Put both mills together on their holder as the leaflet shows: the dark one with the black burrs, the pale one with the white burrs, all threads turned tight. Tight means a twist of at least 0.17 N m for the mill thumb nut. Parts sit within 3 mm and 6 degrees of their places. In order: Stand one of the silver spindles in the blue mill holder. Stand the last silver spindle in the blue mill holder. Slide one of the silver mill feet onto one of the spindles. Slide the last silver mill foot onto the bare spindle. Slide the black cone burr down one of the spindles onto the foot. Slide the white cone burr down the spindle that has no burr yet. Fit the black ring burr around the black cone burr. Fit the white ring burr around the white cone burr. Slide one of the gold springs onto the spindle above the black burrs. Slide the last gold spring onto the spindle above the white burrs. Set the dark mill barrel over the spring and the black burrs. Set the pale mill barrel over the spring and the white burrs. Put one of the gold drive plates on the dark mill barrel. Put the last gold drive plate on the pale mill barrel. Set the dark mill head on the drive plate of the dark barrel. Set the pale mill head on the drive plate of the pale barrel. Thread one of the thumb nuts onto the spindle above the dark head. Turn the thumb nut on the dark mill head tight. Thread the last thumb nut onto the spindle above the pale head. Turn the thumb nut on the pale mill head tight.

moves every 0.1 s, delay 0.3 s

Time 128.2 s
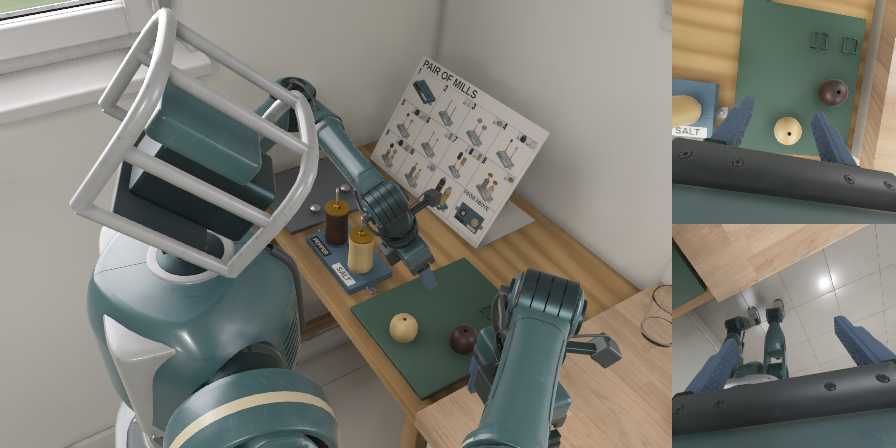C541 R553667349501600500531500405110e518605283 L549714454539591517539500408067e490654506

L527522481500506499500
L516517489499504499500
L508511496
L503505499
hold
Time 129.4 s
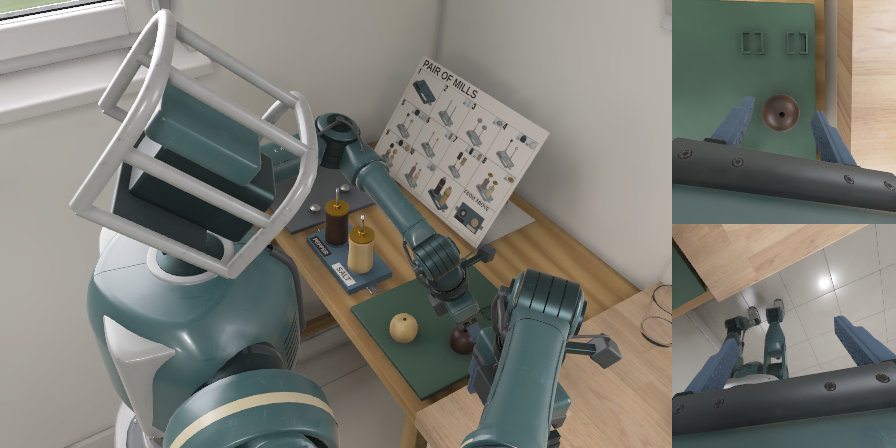C541 R553667349501600500531500405110e518605283 L567729441541591512528500404067e503662494

L500523501
L500522500
L500517500
L500509500
hold
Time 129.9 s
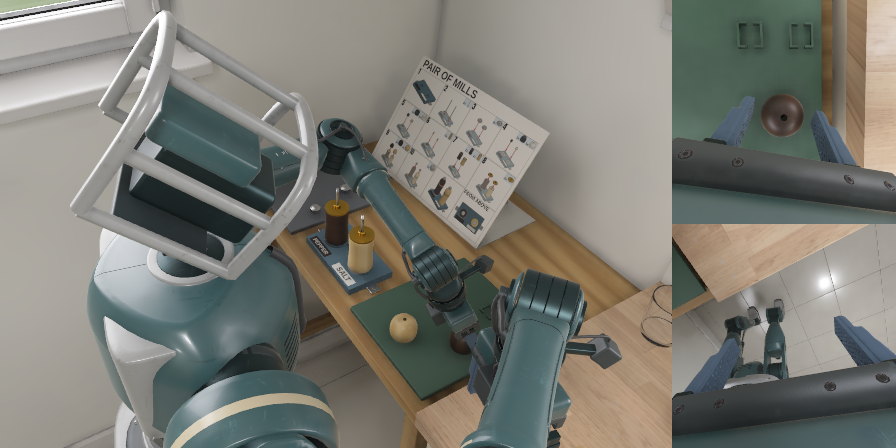C541 R554667349501600500531500405110e518605283 L567738441540591512528501404067e504666493

L500500500
hold
L500500500500500500460
L500500500500500500460
L500500500500500500460
L500500500500500500460
L500500500500500500490
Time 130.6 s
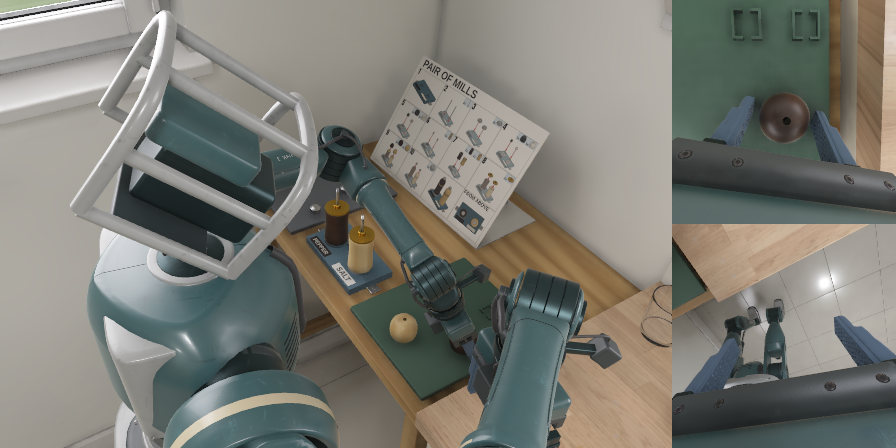C541 R553667349501600500531500405110e518605283 L567741441541591512528501404061e504668492

L500500500500500500490
L500499500500500500490
L500492500
L499483501
L498469503
L495458506500499500500
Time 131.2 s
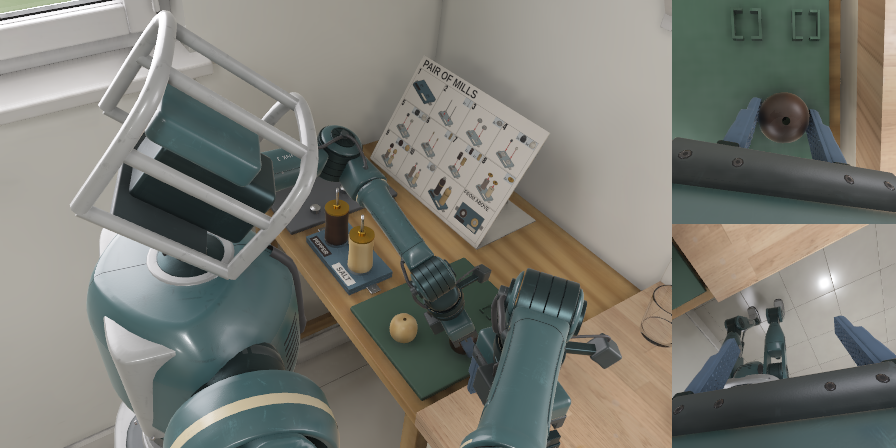C541 R554667349501600500531500405110e518605283 L567741441541591512528501404052e504667492

L490452512500498500500e488472515
L484452518500497500500
L478457526500496500500
L474464531500495501500
L470470536500494501500
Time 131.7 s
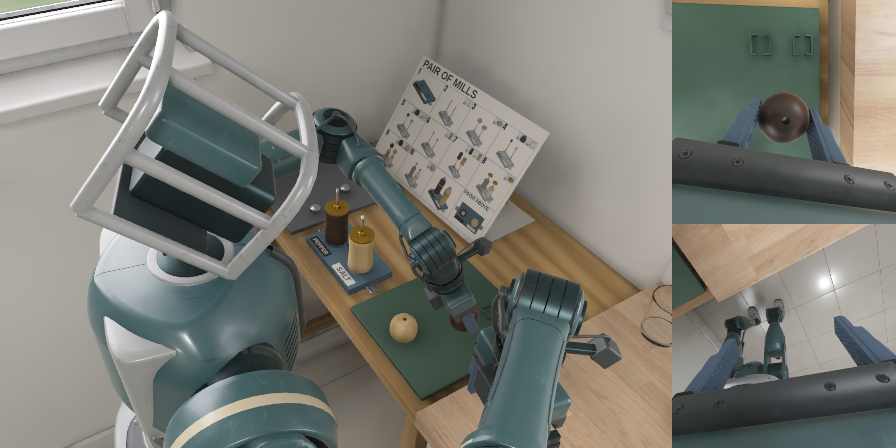C541 R554667349501600500531500405110e518605283 L564721445541590513530501404052e499656499

L467476539500494501500
L465482541500494500500e452493522
L464487542500494500500e448495519
L465489542500493500500e447498515
L464490542500493501500e444503512
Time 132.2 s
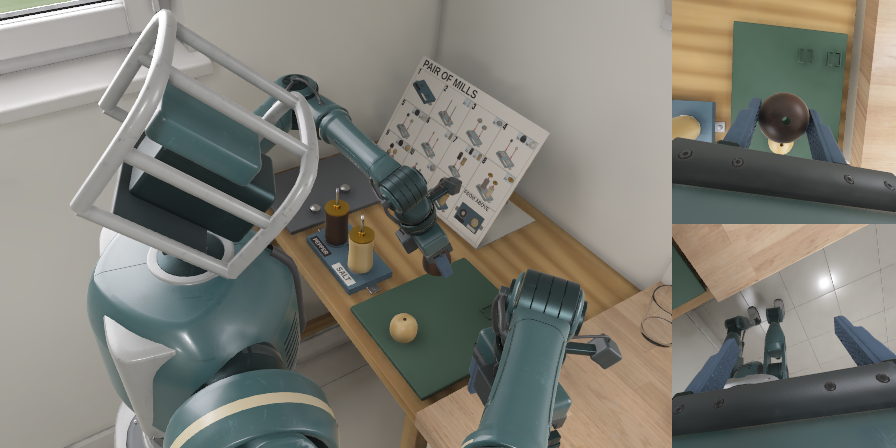C541 R554667349501600500531500405110e518604283 L549704463539591517539500408052e477649513

L464490542501494501500e443504508
L464491542501494500500e442505503
L464490542500493500500
L465490541500493500500
L466493540500494501500
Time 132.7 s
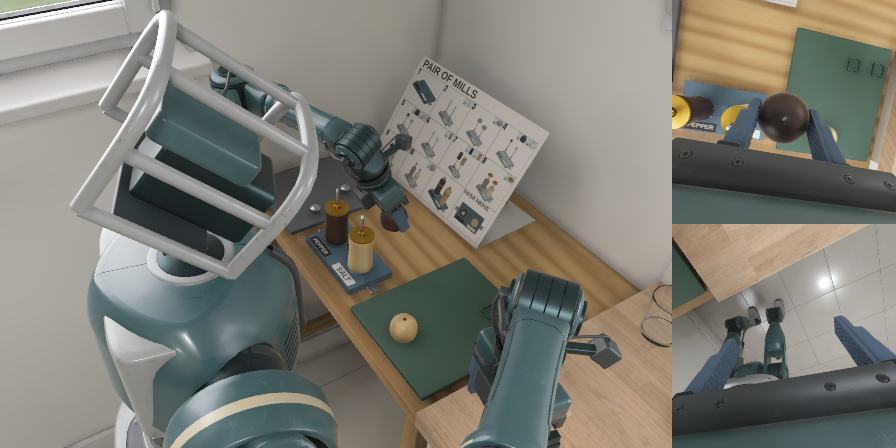C541 R553667349501600500531500405110e518605283 L530698486537590522549501413052e446650518

L468496537500494501500
L472501533500495500500
L477506527501496500500
L486511517501497500500
L494513508
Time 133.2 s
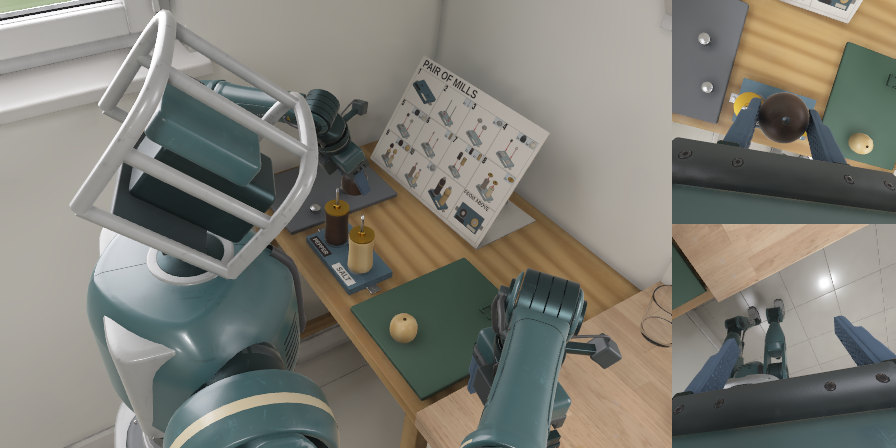C541 R553667349501600500531500405110e518605283 L512694507534591525559501419052e421655514

L498509502
hold
hold
hold
L501504500
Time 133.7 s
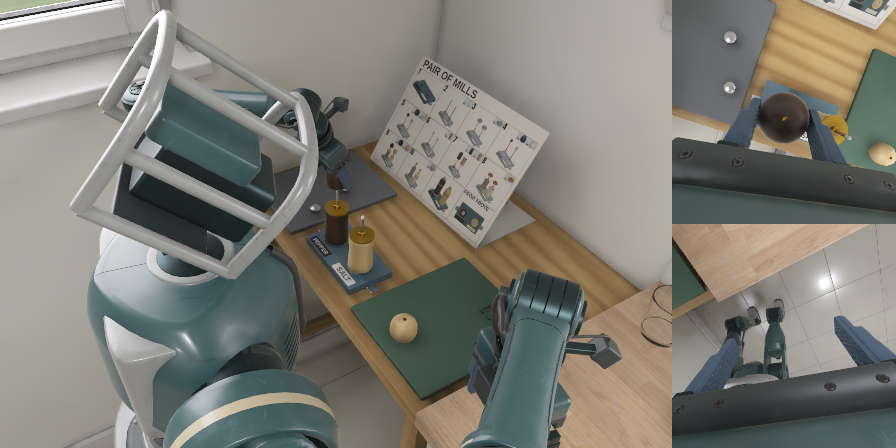C541 R554667349501600500531500405110e518605283 L507699513533590527562501421052e415656511

L501509500
L500517500
L500523499
L499526499
L499526499
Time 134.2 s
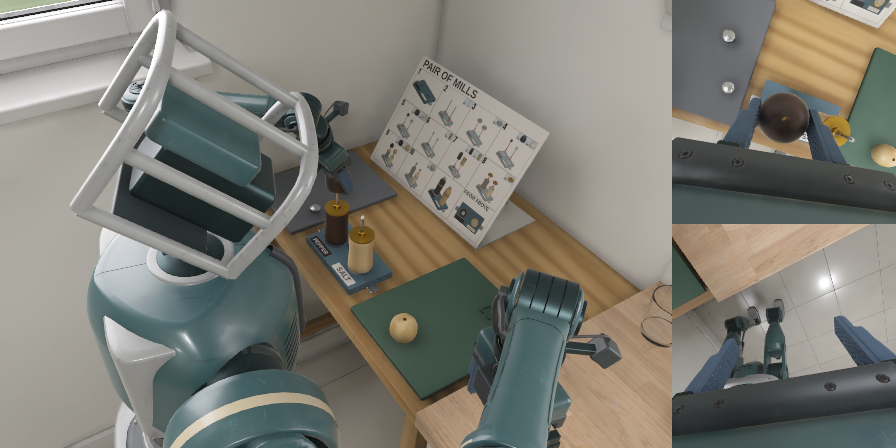C541 R553667349501600500531500405110e518605283 L507703513533590527561501421052e415656511

L499521500
L500514500
L500507500
hold
hold
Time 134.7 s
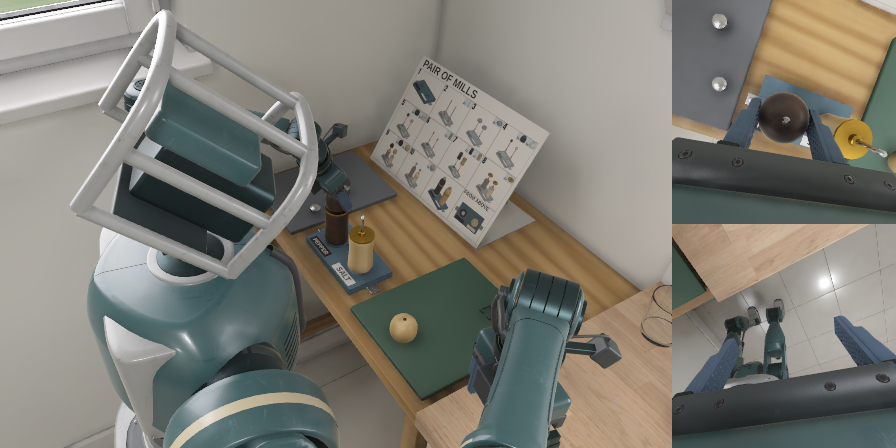C541 R553667349501600500531500405110e518605283 L506715513533591527561501421052e415655511

L500501500499500500515
hold
hold
hold
L500499500
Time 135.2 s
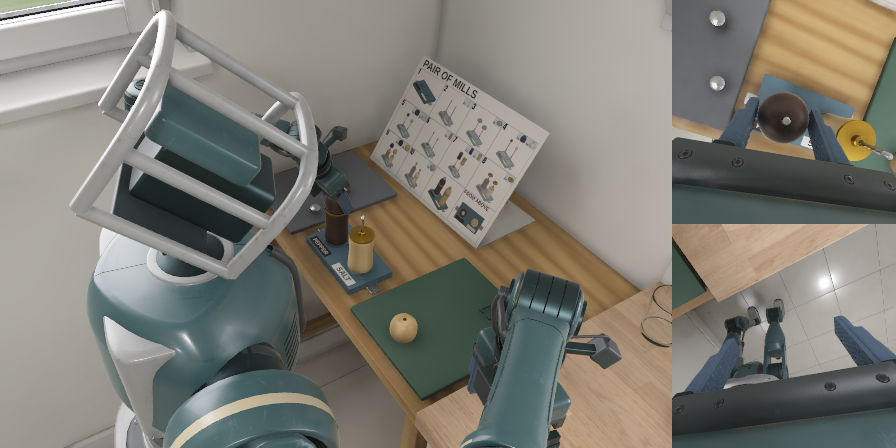C541 R554667349501600500531500405110e518605283 L507715513533591527561501421066e415655511

L500492500e500503499
L501483499e500503499
L504471493501501500500e503502501
L507462486501502500500
L514465474500504500500
L520474462500506500500
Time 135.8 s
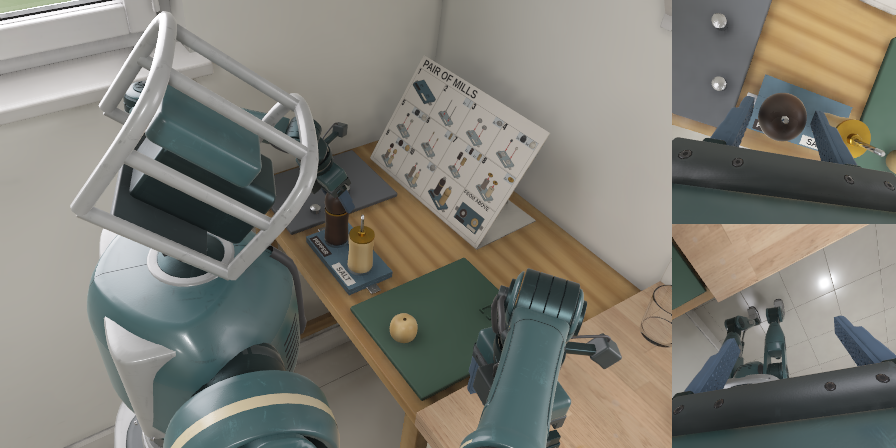C541 R553667349501600500531500405110e518605283 L507712513533591527562501421067e415656511

L524486454500507500500
L526496450500508500500
L526503449499508501500
L526507449499508500500e557490505
L526509449500508500500e560489501
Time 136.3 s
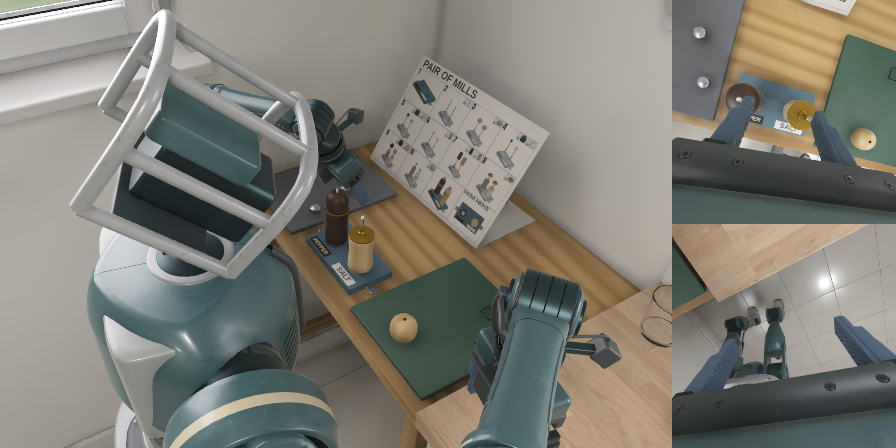C541 R553667349501600500531500405110e518605283 L516696494536590524554501416067e434652517

L525511450500508500500
L525516452499507500500
L524522454499507500500
L521530458500507500500
L517537464500506499500e543515483
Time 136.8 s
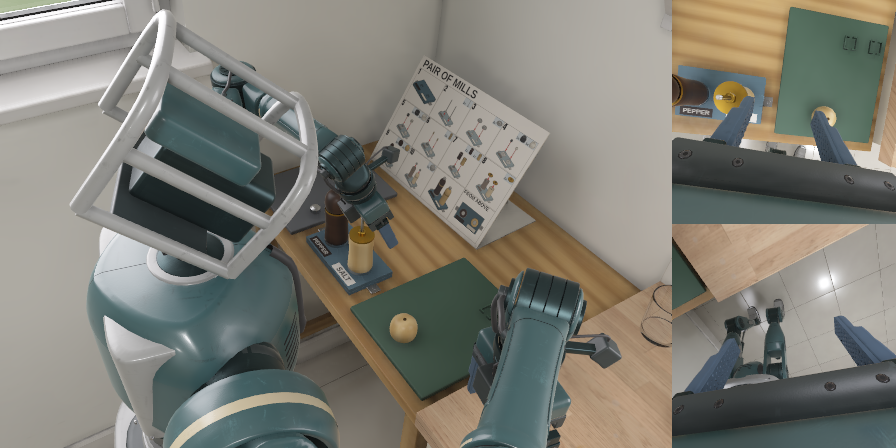C541 R554667349501600500531500405110e518605283 L530701467538591518541501409067e466649516

Re500500500 L513543475499504499500e530519486
L508545485e519523489
L503536493499501500500
L501523497500501500500
L500510500
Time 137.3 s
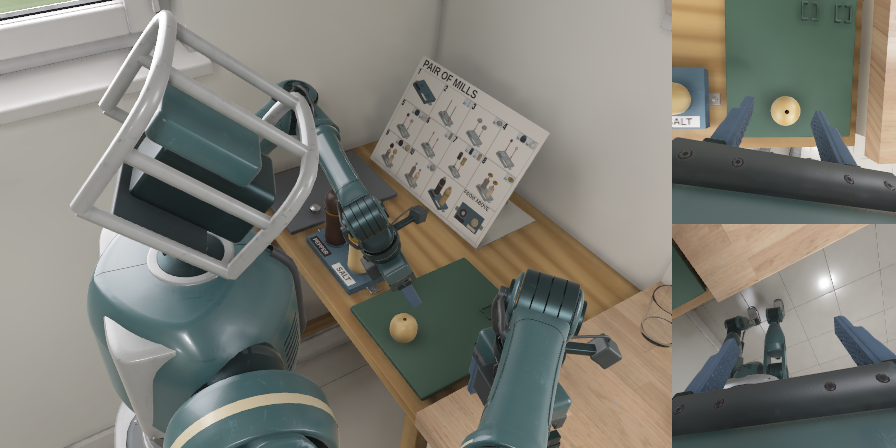C541 R554667349501600500531500405110e518605283 L539720448540591514532500405067e487658508

L500503500
hold
hold
L500506500
L500513500
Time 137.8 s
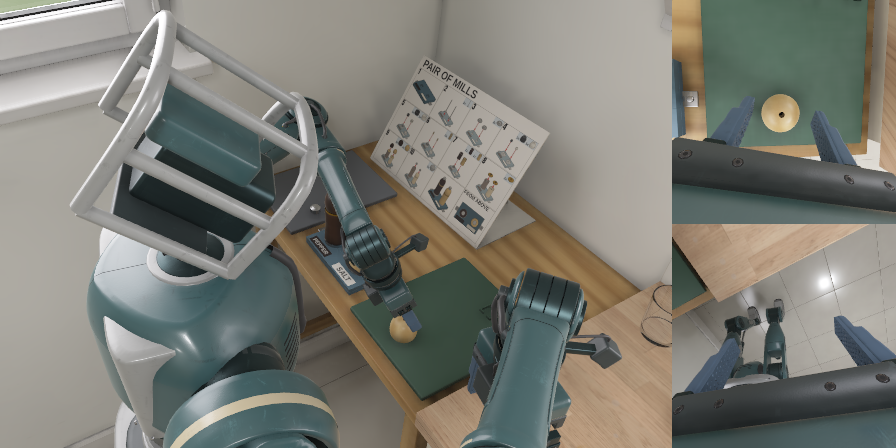C541 R553667349501600500531500405110e518605283 L539728447540591513531500405067e488661507

L500520500
L500524500
L499522500
L500516500
L500509500
